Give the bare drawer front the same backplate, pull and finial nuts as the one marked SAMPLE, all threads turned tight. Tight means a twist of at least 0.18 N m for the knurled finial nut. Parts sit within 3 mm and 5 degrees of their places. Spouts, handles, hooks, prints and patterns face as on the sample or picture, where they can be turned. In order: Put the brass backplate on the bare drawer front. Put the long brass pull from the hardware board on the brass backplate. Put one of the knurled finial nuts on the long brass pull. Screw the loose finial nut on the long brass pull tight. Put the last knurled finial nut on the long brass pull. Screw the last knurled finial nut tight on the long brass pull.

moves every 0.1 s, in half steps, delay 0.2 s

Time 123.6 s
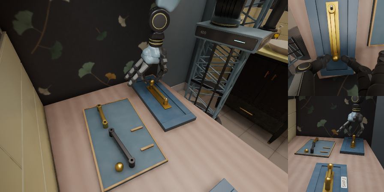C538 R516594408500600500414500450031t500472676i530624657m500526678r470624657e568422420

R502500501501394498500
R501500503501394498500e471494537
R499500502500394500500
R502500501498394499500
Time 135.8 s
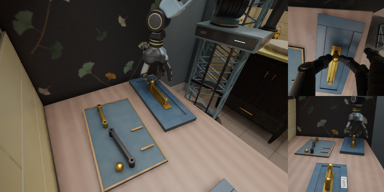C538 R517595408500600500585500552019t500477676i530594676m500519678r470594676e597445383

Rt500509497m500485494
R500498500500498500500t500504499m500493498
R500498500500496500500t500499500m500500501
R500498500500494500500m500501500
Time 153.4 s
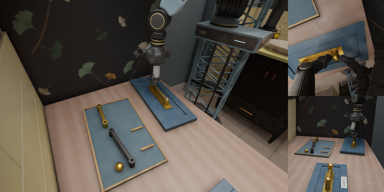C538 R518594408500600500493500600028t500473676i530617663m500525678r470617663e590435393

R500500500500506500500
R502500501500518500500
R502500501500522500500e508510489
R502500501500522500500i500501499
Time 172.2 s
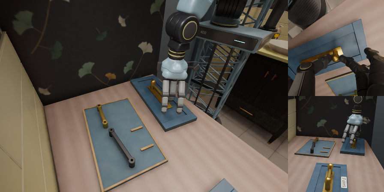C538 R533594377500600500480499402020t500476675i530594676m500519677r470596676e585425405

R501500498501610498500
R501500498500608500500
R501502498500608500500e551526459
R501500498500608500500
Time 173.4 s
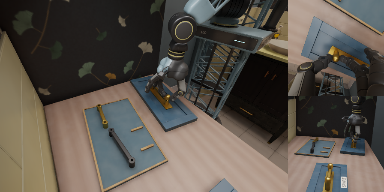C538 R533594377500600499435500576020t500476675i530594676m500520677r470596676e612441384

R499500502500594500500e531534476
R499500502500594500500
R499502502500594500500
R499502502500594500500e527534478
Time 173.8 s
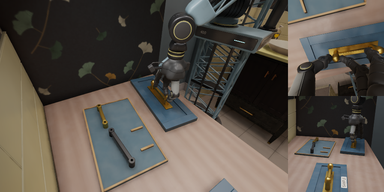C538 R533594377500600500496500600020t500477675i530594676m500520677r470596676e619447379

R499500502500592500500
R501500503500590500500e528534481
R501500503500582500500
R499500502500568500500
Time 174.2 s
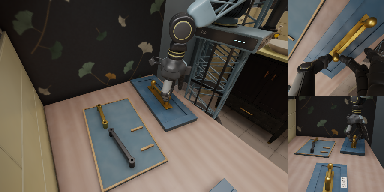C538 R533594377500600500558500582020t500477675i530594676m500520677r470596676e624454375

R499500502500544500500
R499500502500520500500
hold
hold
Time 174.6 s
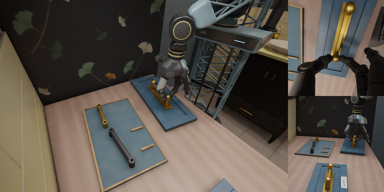C538 R533594377500600500582500557020t500477675i530594676m500520677r470596676e627456374

Rt500510497m500485495
R499498502500498500500t500504499m500493498
R499498502500496500500t500499500m500500501
R499500502500494500500m500501500
R500500500500484500500t500499500
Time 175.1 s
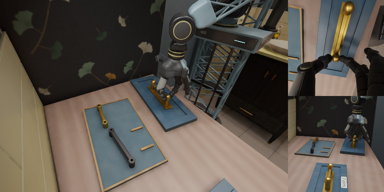C538 R533594377500600500581500558022t500476675i530594676m500521678r470596676e627456374

R500500500500470500500m500501499e496494503
R500500500500444500500t500498500m500502500
R499500502500422500500t500496500m500504500
R497498501500410500500m500503500e475472516
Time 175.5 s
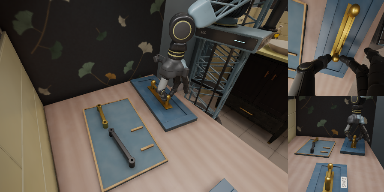C538 R533594377500600500567500574024t500474675i530594676m500522678r470596676e625455374

R499498502500408500500i500514493m500504500r500514492
R501500498500408500500i500517491r500517490
R499500502500408500500i500517490r500516490e472470519
R497500501500406500500t500499500i500516489m500501500r500515489
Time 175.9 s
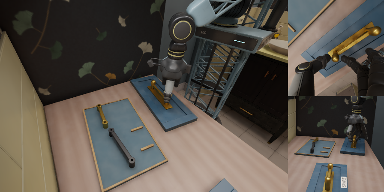C538 R533594377500600500509500600032t500471676i530605671m500526678r470607670e620448378

R500500500500406500500i500513490r500512491
R499498497500406500500i500510492r500509493e470470523
R499498502500404500500
R500500500500402500500
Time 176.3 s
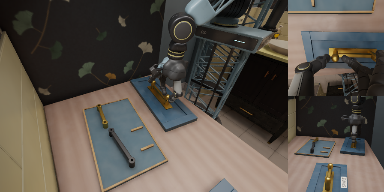C538 R533594377500600500446500584034t500470676i530622659m500527678r470623659e614442383

R500500500500402500500r500501499e463472528
R500498500500402500500
R503498499501402498500
R500498500500400500500e459474530
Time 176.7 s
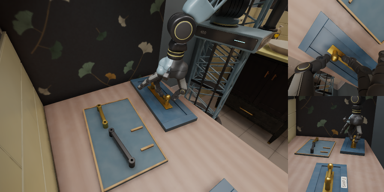C538 R533594377500600500405500530034t500470676i530624657m500527678r470624658e606436388

R497500501500398500500
R502500501500396500500
R500500500501394498500
R499500502501392498500e456480536
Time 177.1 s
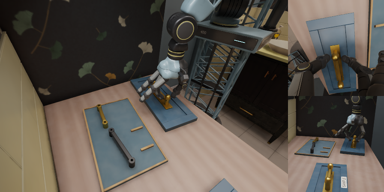C538 R533594377500600500408500460034t500470676i530624657m500527678r470623658e598431395

R500500500500390500500
R502498501498388499500
R502498501498386499500e453482536
R499500502500386500500
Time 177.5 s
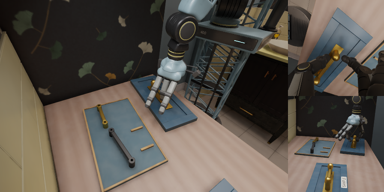C538 R533594377500600500463500407034t500470676i530624657m500527678r470623658e588426403

R502502501500386500500
R502500501500386500500
R498498504500386500500
R499498502500386500500
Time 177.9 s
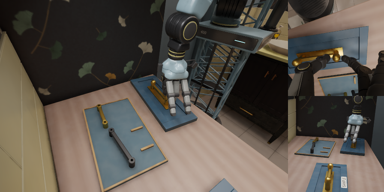C538 R533594377500600500542500409034t500470676i530624657m500527678r470623658e579424410

R500500500501388498500e459496535
R499500502501388498500
R499500502500386500500
R501500503498386499500e458498537
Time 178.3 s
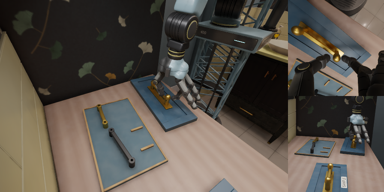C538 R533594377500600500595500468034t500470676i530624657m500527678r470623658e570423417

R499500502498388499500
R500500500500388500500
R500500500500386500500
R499500502500402500500
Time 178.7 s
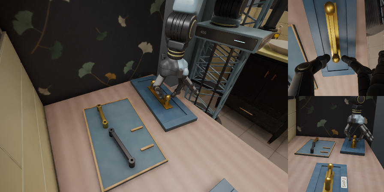C538 R533594378500600500589500546034t500470676i530624657m500527678r470623658e562423424

R497500501498444499500
R500500500
R500500500500500500500
hold
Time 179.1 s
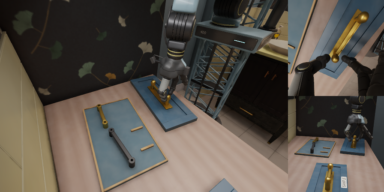C538 R532594378500600500559500580034t500470676i530624657m500527678r470623658e556424429

hold
R504500497t500504500m500496500
R507500495500502500500
Rt500504500m500496500e497502501
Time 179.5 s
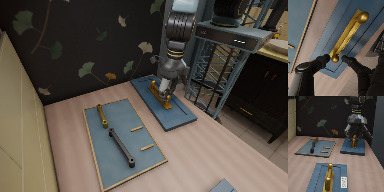C538 R533594378500600500560500580033t500471676i530624657m500527678r470623658e556424429

R501500498500504500500t500504500m500496500
R500498500500514500500t500504500m500496500e488502510
R501498498500528500500t500499500m500496500
R502500501500556500500m500496500
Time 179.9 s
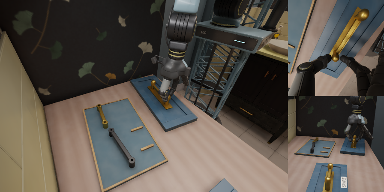C538 R533594377500600500563500577023t500475676i530624657m500521678r470623658e556424429

R502500501500588500500t500501500m500499500
R503500499500606500500t500506498i500498502m500493497r500499500
R501500498500610500500t500511497i500493506m500487495r500496504
R500500500500610500500t500513496m500484494r500492506
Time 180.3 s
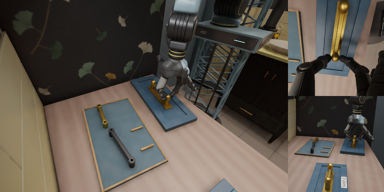C538 R534594377500600500594500534022t500474676i530624657m500519678r470623659e560423426

R500500500500610500500i500492506r500492506
R500500500500610500500i500492506m500484494r500492506
R500500500500610500500i500492506r500492505
R502500501500610500500i500492505r500492505
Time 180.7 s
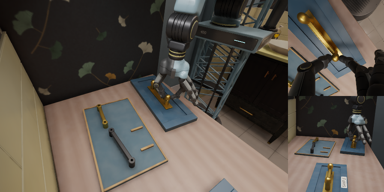C538 R534594377500600500594500467020t500476676i530616664m500518677r470614666e566423421

R502500501501610498500i500492505r500493504e547504462
R502500501501610498500i500492505r500493504
R500500500502610501500i500492505r500494503
R502500501502610501500r500495503
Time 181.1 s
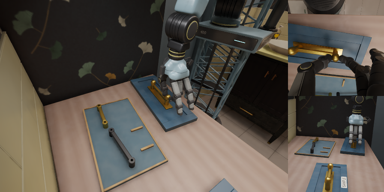C538 R533594376500600499534499406019t500476676i530605671m500519677r470604672e576424412

R502500501500610500500r500496502
R502500501500610500500
R502500501500610500500
R502500501500610500500r500498501e551518459
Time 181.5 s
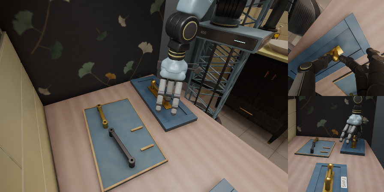C538 R533594376500600500458500409019t500476676i530599675m500519678r470598675e585425405

R502500501500610500500
R502500501501610498500
R502500501501610498500
R500500500500608500500
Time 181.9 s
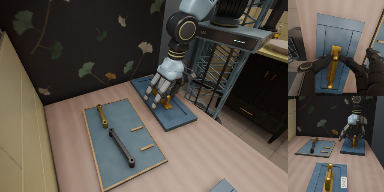C538 R533594377500600500406500465019t500476675i530599675m500519678r470596676e594429398

R500500500502606501500e550528461
R502500501502604501500
R500500500500602500500
R500500500500600500500e542530468
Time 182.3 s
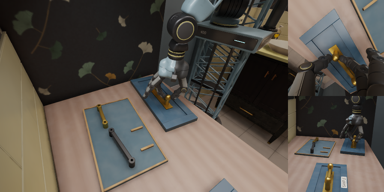C538 R533594377500600500408500538019t500476675i530599675m500519678r470596676e604434390

R500500500500598500500
R501500498500596500500
R500500500500596500500e537532472
R501500503500596500500
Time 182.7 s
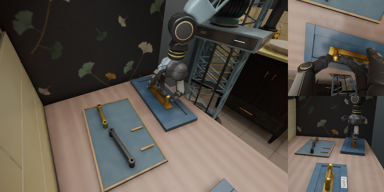C538 R533594377500600500454500589019t500477676i530599675m500519678r470596676e611440385

R502500501502594501500
R501500503500592500500e533532477
R501500503500592500500
R502500501500592500500
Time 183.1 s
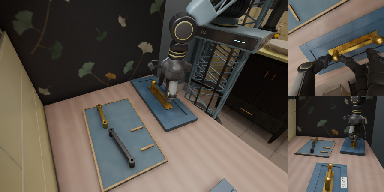C538 R534594377500600500519500598019t500476676i530599675m500519678r470596676e619446379

R499500502500590500500e528532481
R501500503500578500500
R501500503500562500500
R499500502500534500500
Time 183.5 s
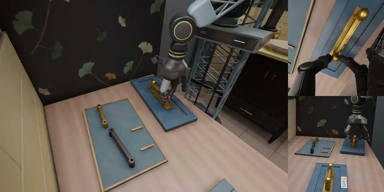C538 R534594377500600500572500569019t500476676i530599675m500519678r470596676e624453376

R499500502
hold
hold
hold
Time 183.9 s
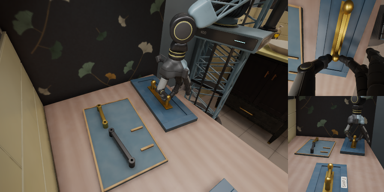C538 R534594377500600500582500557019t500476676i530599675m500519678r470596676e625454375

Rm500485494r500499500
Rt500505498m500493497
Rt500499500m500500501r500501500
R501500503500498500500m500501500r500501500
R499500502500494500500
R500500500500484500500t500499500m500501500
R500500500500470500500t500499500m500502500
R500500500500444500500t500496500m500504500e489486508
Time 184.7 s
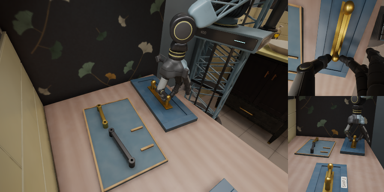C538 R534594377500600500580500560023t500474676i530599675m500520678r470596676e624453375

R499500502500422500500
R500500500500412500500t500498500i500506497m500504500r500506497
R497498501500410500500i500514491r500515491e474470518
R500498500500408500500i500514491r500520487
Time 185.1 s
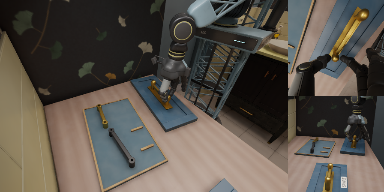C538 R534595377500600500548500588030t500471676i530600675m500524678r470597676e620449378

R500500500500406500500i500512491r500519487
R500500500500406500500i500512490r500514490
R497498501500404500500i500510492r500508494e467472523
R500498500500402500500i500507494r500503497
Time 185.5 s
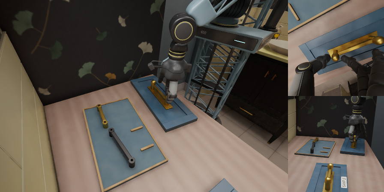C538 R534595377500600500485500599032t500471676i530615665m500526678r470619662e614442383

R500500500500402500500r500502498
R500500500500402500500i500501499
R498500499500400500500i500501499e463474528
R501498498500398500500
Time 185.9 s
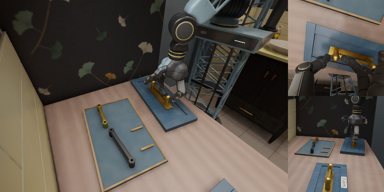C538 R533594377500600500431500573032t500471676i530623658m500526678r470623658e609438387

R501498498500398500500
R500498500501396498500
R500500500501394498500e455478533
R500500500500390500500
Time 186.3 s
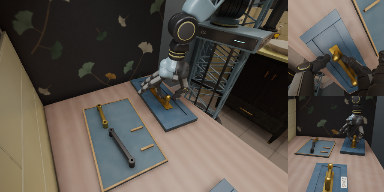C538 R533594376499600500400499501032t500471676i530624657m500526678r470624657e598431395

R502500501498388499500
R500498500498386499500e453482536
R500500500500386500500
R503500499500386500500
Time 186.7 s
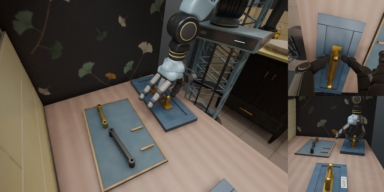C538 R533594377500600500429500430032t500471676i530624657m500526678r470624657e589427402

R502500501500388500500
R499500502501388498500
R500500500500386500500
R502500501500386500500
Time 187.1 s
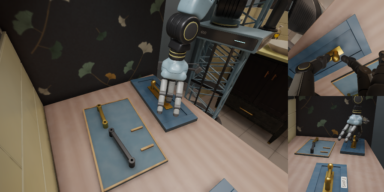C538 R534595376500600500501500400032t500471676i530624657m500526678r470624657e580424409

R501498503500388500500e459494535
R501498503501388498500
R500500500500386500500e457498534
R499500502498386499500
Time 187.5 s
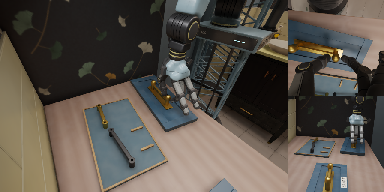C538 R534594377499600500573501432032t500471676i530624657m500526678r470624657e571423416

R499500502498386499500e459502535
R499500502500388500500
R500500500500388500500
R499500502500386500500
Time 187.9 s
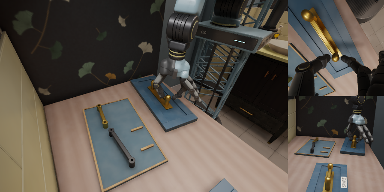C538 R534594377500600500600500506032t500471676i530624657m500526678r470624657e563423423

R496500503500388500500
R500500500500418500500
R501500498500462500500
hold
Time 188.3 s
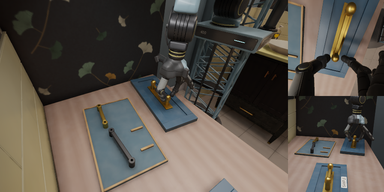C538 R533594377500600500572500569032t500471676i530624657m500526678r470624657e555424429

hold
Rt500501500m500499500
Rt500504500m500496500
R500500500500504500500t500505500m500495500e491502509
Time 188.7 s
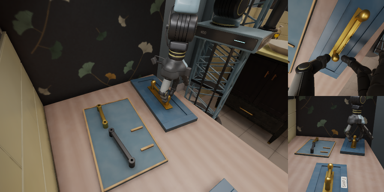C538 R533595377499600500560500580032t500471676i530624657m500526678r470624657e553425431

R500500500500506500500t500505500m500495500
R500500500500516500500t500502500m500495500
R500500500500532500500t500499500m500495500
R503500499500564500500t500502499m500499499
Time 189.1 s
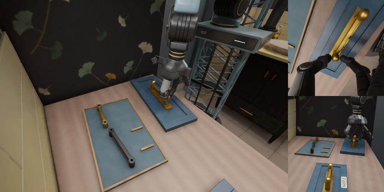C538 R533594377499600500562500578023t500475676i530624657m500521678r470624657e553425432

R500500500500592500500t500506498i500498502m500493497r500498502
R501500498500608500500t500511497i500494505m500487495r500493506
R501498498500610500500t500513496i500493506m500483494
R500498500500610500500i500492506r500492506
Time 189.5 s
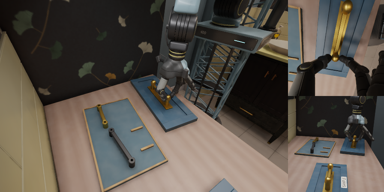C538 R534595377500600500592500539020t500475676i530623658m500519678r470624658e558424427

R500498500500610500500i500492506r500492506e544496464
R500498500500610500500i500492506r500492506
R500498500500610500500i500492505m500483493r500492505
R500500500500610500500i500492505r500492505
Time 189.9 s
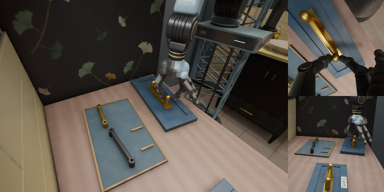C538 R534595376500600500593500463019t500477676i530614665m500519678r470613666e567423420

R500500500500610500500i500492505r500492505e546502461
R500498500502610501500i500492505r500492504
R500498500502610501500i500492504
R500500500500610500500i500493503r500496502
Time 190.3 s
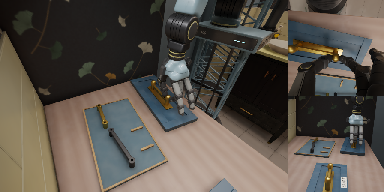C538 R534595376500600499540499408019t500477676i530604672m500519678r470604672e575424412

R500500500500610500500i500495502r500495502
R499498502500610500500
R499498502500608500500e549512463
R501500503500610500500
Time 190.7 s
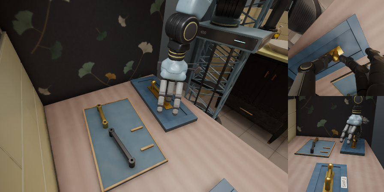C538 R533595376500600500463500407019t500477676i530596675m500519678r470597675e583425406

R502500501502610501500
R502498501502610501500
R499500502500608500500
R501500503500608500500
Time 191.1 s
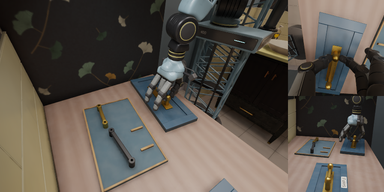C538 R533595376500600500409500460019t500477676i530596676m500519678r470595676e593429398

R501500503500606500500e548526465
R501500503500604500500
R502498501500602500500
R501500503500600500500
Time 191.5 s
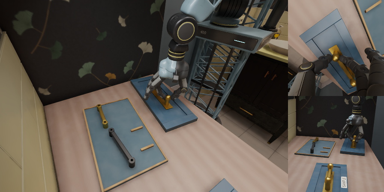C538 R533595376500600500406500534019t500477676i530596676m500519678r470595676e602434391

R501500503500600500500e545532467
R501500503500598500500
R502500501500598500500
R502500501500596500500
